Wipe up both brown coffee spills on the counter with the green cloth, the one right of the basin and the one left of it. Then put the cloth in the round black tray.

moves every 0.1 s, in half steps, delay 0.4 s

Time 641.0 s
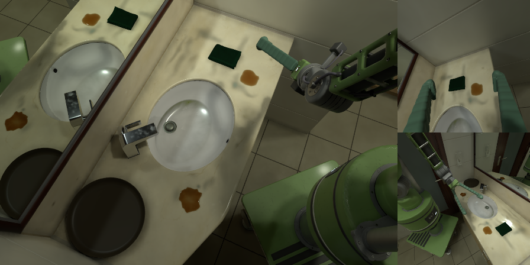C567 R567679390497562578588539472140e601539303

hold
R497506506497506504500
R492514515495518509495
R486522526491532517500
R483530532488544526494
R483532532487552534500
R483532532484558538500
R483530530484560538500
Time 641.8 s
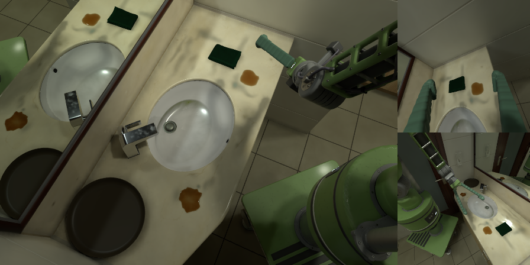C567 R566682394503565576580543459135e598541306

R484528528486560540495
R484526526488558541500
R486524526486558540500
R486524524486560540500
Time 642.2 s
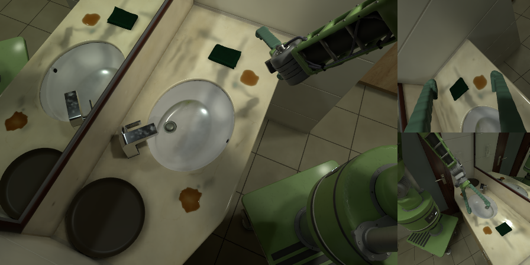C567 R562689401515576564540554426132e592546314

R486524524488560541496
R484522522488560541500
R484522522486560540500
R486524524486560538500
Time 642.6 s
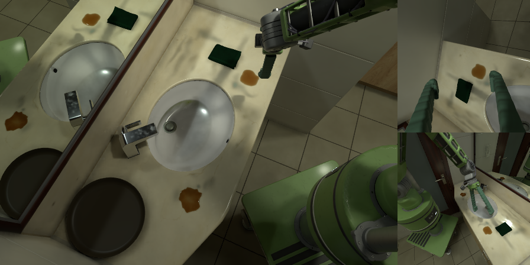C567 R559695407516587547485549414127e591551323

R484524524484560536496
R482522522484560536500
R484522524484562538500
R484524524482562538500
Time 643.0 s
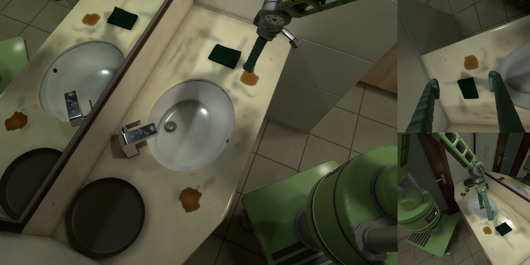C567 R555700412507594532434529430123e593555331

R484524524480560535496
R484524524481560533500
R484522524479562533500
R482524524476562535500
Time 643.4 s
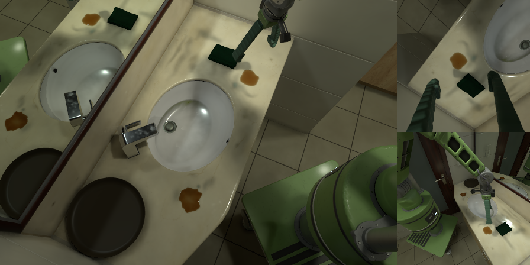C567 R552705418492598519405499468119e596560341

R482526526476560535496
R482526528474560535500
R482526528472560534497
R481526529472558534500
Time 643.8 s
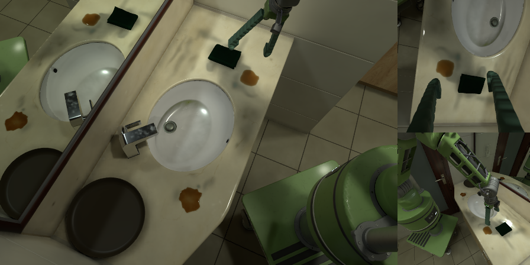C567 R548710423475596510405473518115e600566350

R481528529472558534500
R479530529472558536500
R479532533470558536496
R480536537470556536500
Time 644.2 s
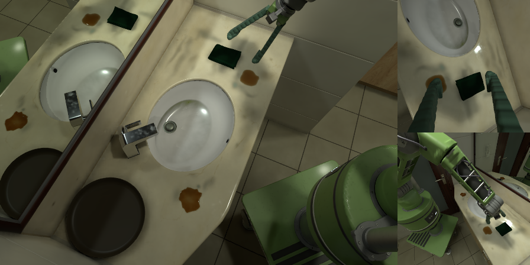C567 R544716429455589507434461564108e605574360

R476540537470556538497
R475548541470556538500
R472556548472556538500
R472564550476552535500
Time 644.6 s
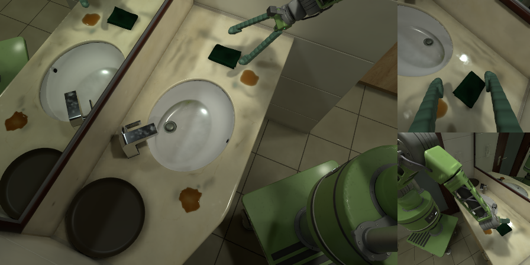C567 R539724437437576512479468593104e608586368

R475566547481542529500
R480558535489530521500
R486542524496518512500
R490524511499508506500
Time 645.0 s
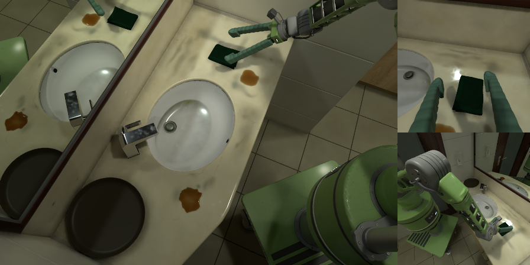C567 R534736447425561526526491596101e608604377

hold
R498502500
hold
R500500500500500500460
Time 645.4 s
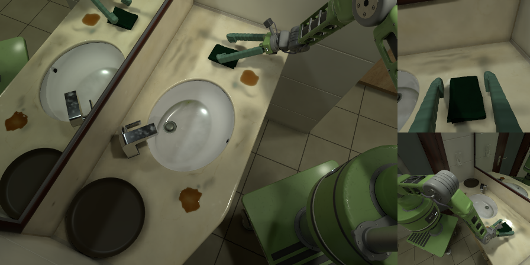C567 R531746453423555533540501592101e607617380

R500502498
R501506496
R503510494
R503510494
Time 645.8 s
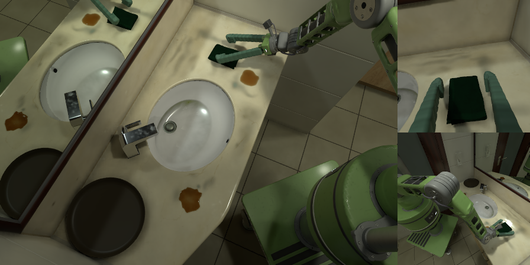C567 R531746453423554534541501591101e606617380

R503510496
R503510496
R503510496
R502510498
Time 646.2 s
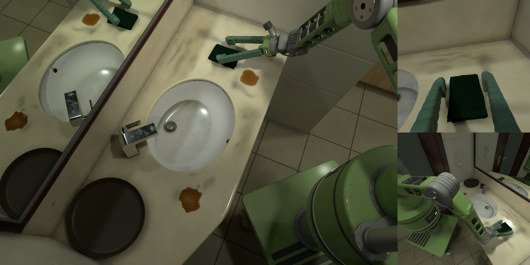C567 R531748452423554534541501591082e607618380

R502510500
R500510500
R500510500
R500510500
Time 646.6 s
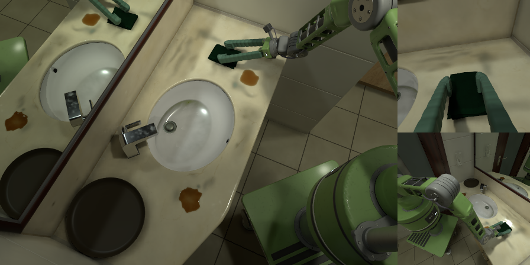C567 R531750451423554534540501591061e607620380

R500514500
R500516500
R500500500
hold
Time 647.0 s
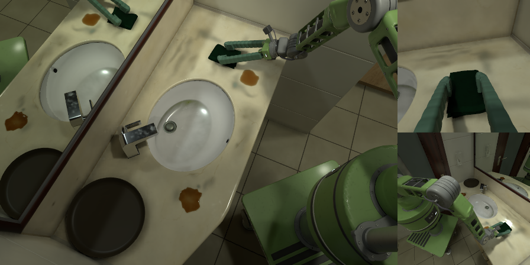C567 R532751451423554534540500591061e607621380

hold
R500502500500500500500
hold
hold
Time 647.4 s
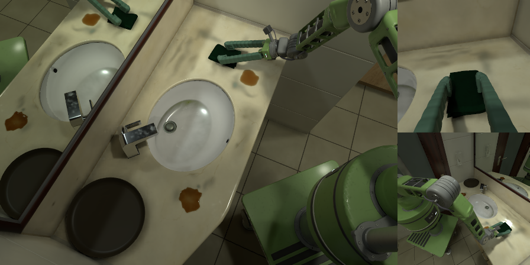C567 R531751452423554534541500591061e607621380

R500502500500500500490
R498502500500500500490
R498502498500500500490
hold
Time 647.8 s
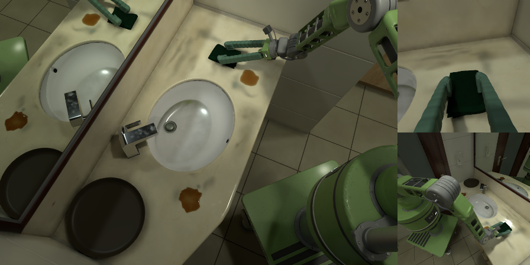C567 R532751452423554534541500591061e607621380

R500504500498500500490
R500504500498500500490
R500502500500498500490
R500502498500498500490
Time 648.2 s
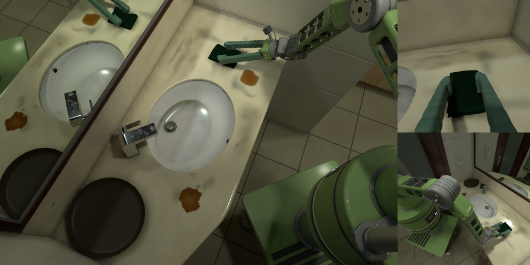C567 R531751452423554534541500591051e606621380

R500504498500500500490
R500504500500500500490
R500502500498500500490
hold
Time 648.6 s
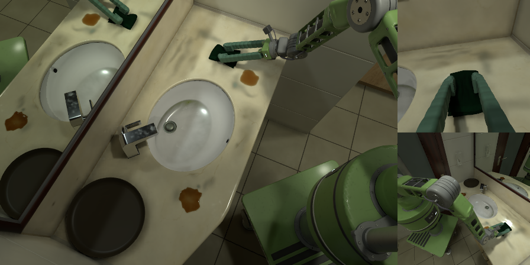C567 R531751452423554534540500592042e607621380

R498504498500500500490
R498504498500500500490
R500502500500500500490
R500504500500500500490
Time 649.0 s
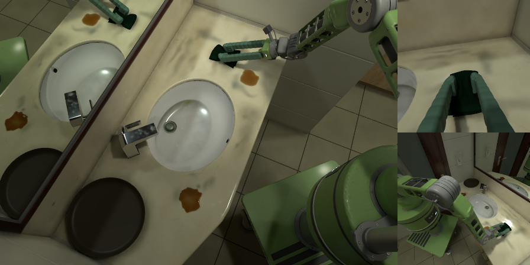C567 R532751452423554534540500592032e607621380

R500504500500500500490
R500502498498500500490
R498502498498500500491
R500504500500500498493
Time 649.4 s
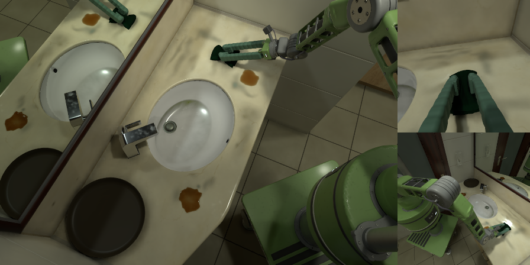C567 R531751452423554534540500591020e607621380

R500504500500500498494
R500504498500500500494
R500504498500500500494
hold
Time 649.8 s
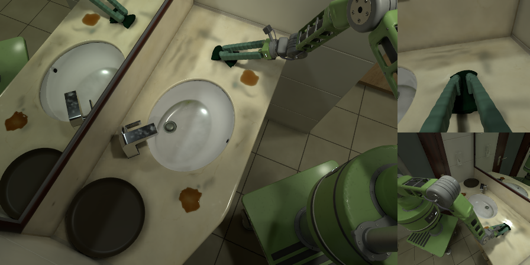C567 R531751452423554534540500591012e607621380

hold
hold
R505488495
R510472487
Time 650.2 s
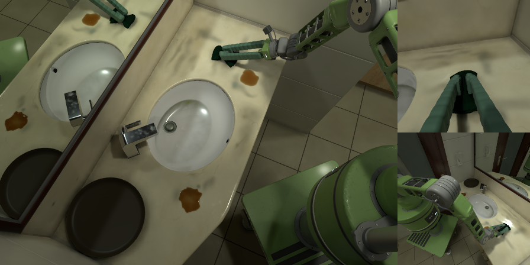C567 R531751452423554534540500591010e607621380

R522456473
R537452459498500498500
R551464445
R559482432496498497500
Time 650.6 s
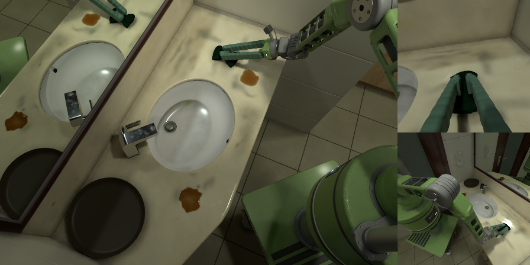C567 R533748450423554534541500591010e607617380

R563502431
R561516433498498498500
R551536445
R534548461
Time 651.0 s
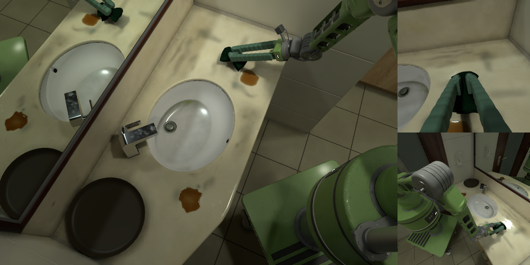C567 R543741438425556534541499591010e612604377

R522544477
R512532488498500498500
R505516495
hold
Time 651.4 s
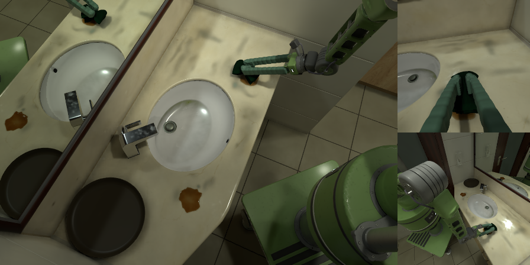C567 R554748426425557534541500591010e619606379

hold
R494506489
R489508480
R500508476
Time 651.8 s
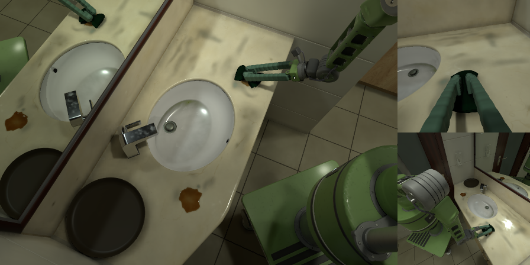C567 R556751425425557533541500591010e620609380

R516506476
R528506490
R533506509
R526506528
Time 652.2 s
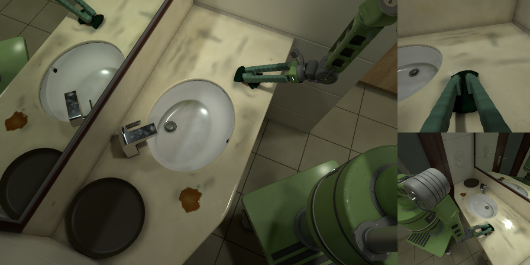C567 R555751422425558534541499591010e619608380

R514506541
R495506544
R478506539
R460506524
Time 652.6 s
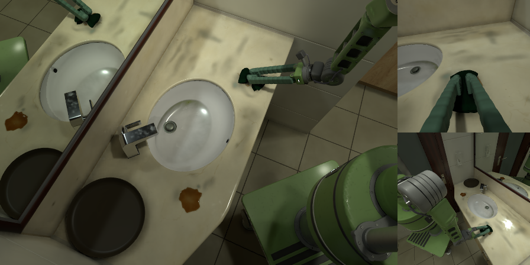C567 R561751423425557533540500592010e624609381

R450506507
R450506484
R457506465
R474506447
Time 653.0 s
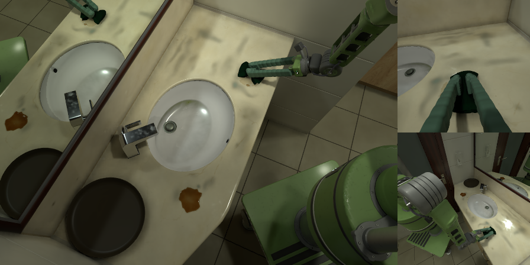C567 R557751431425558533540500592010e622610381

R493506440
R517506444
R538506453
R555506474
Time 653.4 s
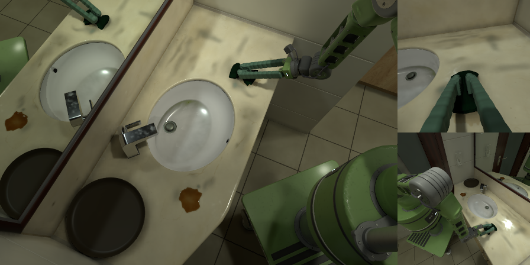C567 R549751424426558534541499591010e614608379

R563506498
R559506525
R546506545
R527506559
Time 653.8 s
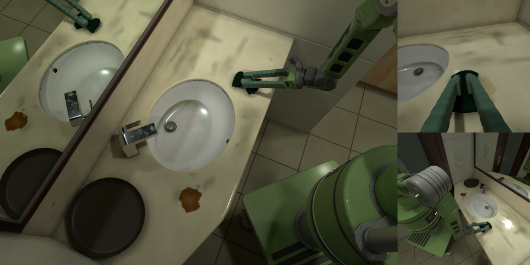C567 R556751415425557534541499591010e619608380

R508506566
R482506564
R461506555
R444506534
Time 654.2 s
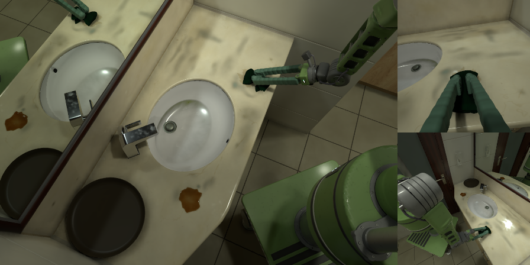C567 R566751424425557533540500592010e629609381

R433506512
R433506486
R441506465
R458506447
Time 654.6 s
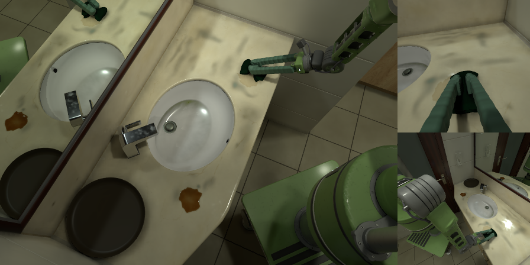C567 R559751435425558533540500592010e623611381

R474506435
R494506432
R514506435
R526506449
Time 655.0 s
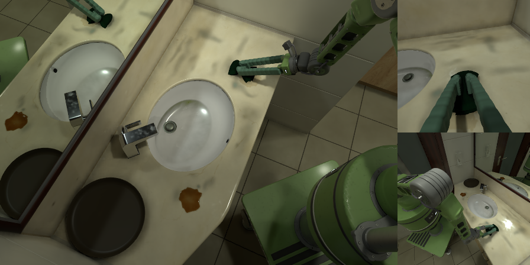C567 R547751429426558534541499591010e613609379

R527506468
R517506482
hold
hold
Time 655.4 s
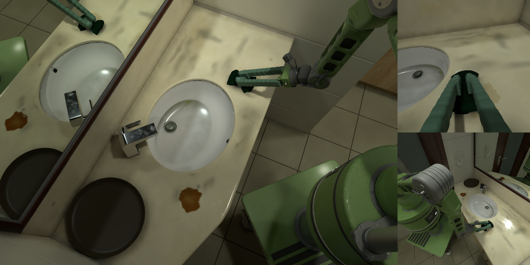C567 R549751416426557534541499591010e613608379

hold
R499488494
R496470489498498500500
R491448482500496500500
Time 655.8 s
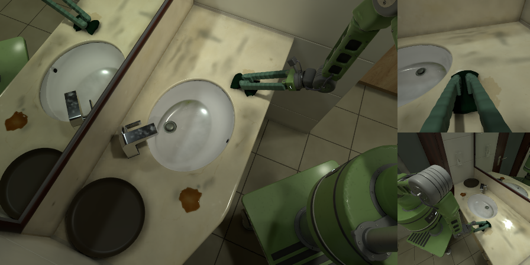C567 R551751414425557533541500591010e614608379

R484434473500494500500
R470432459498492500500
R456440445500488500500
R446458433500484500500
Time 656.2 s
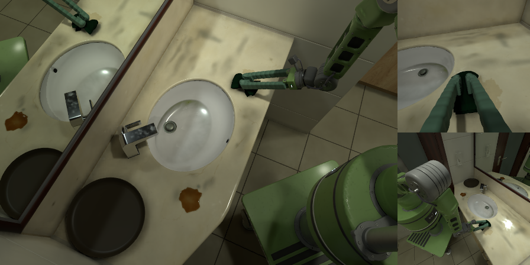C567 R550745412425558532540500592010e614601377

R439476424498482502500
R436490419498482502500
R436496419500482502500
R436500417500482502500
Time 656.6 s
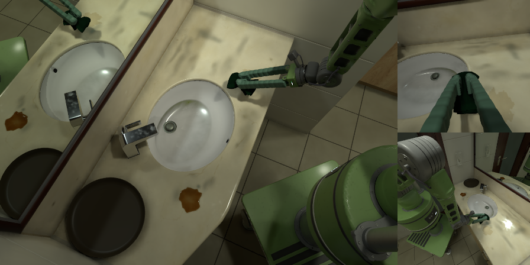C567 R541732400424559527532499595010e607587369

R438500416500480500500
R442500414500480500500
R445500411500480500500
R449500409500482500500
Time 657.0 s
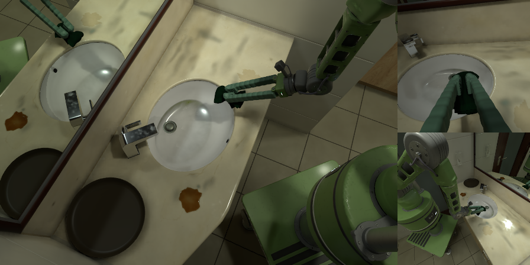C567 R527731382421559517521500598010e595586363

R454500408498482500500
R458500404498480502500
R460500403500480502500
R464500403500482500500
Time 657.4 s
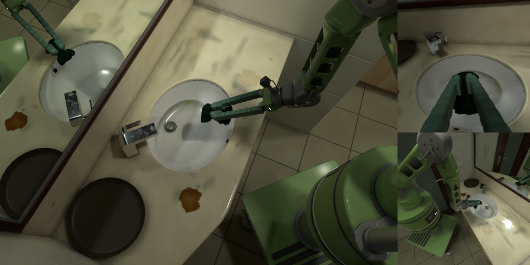C567 R514731362420559506508499600010e582585355

R469500400498482500500
R473498401498482500500
R475500399500482500500
R477502397500482500500
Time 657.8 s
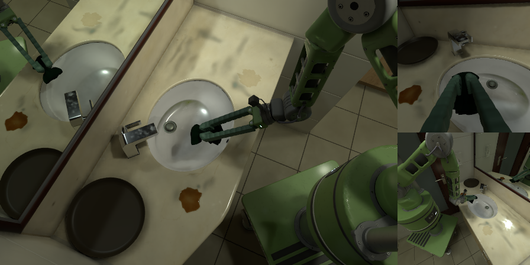C567 R505731340420559496495500600010e570585346

R477506399498482500500
R476518403498482502500
R478532410500482502500
R481548426500486500500
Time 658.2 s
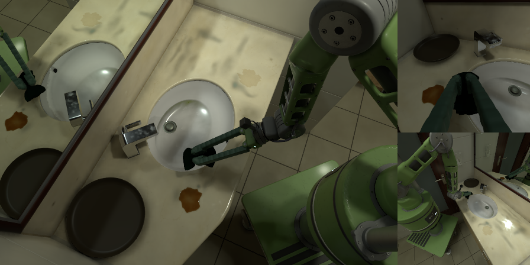C567 R499731318421560487483500599009e559585333

R486556447500490500500
R489558464500492500500
R491554478500494500500
R494544487
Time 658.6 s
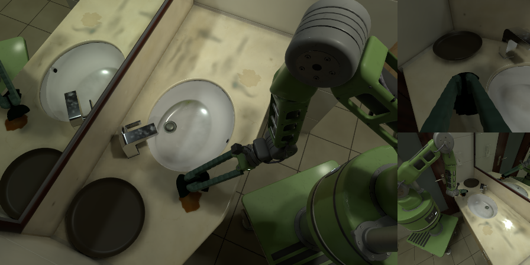C567 R494738298423560478472500596009e548593322

R497532493
R501518496
R503510496498498498500
R502508498498498498500
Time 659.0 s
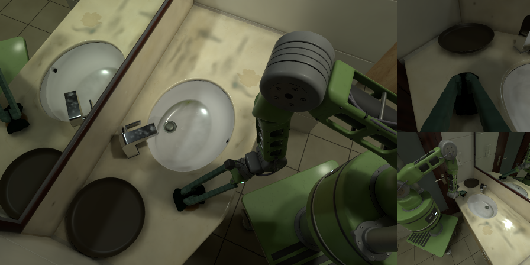C567 R492749292424559475468500595009e541605319

hold
R503508496
R502506486
R505504479
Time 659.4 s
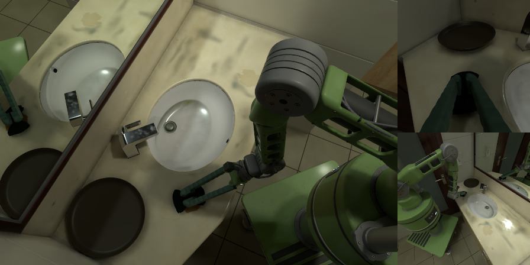C567 R492751292423559475468500595009e541607319

R517504480
R530504492
R528504512
R517504531
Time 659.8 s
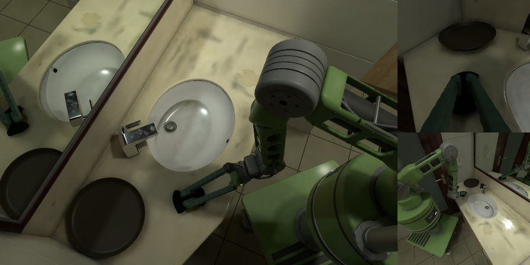C567 R492751290424559475468499595009e540606317

R502504539
R484504540
R467504529
R457502516
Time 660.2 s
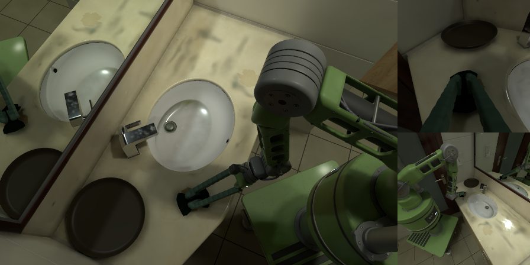C567 R497751292424559474468500595009e542607322

R454502495
R460502474
R476502456
R494502446
